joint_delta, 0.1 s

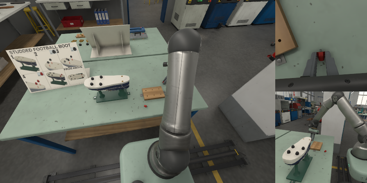R joints 9 38 -23 101 43 56 -129, 534 -165 15, 10 33 -94, 95 -31 0, 17. Torso joints 448. Camera 6 138 632, 60 -10 -79, -16 -99 0

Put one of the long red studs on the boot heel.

R499497499500498502502483
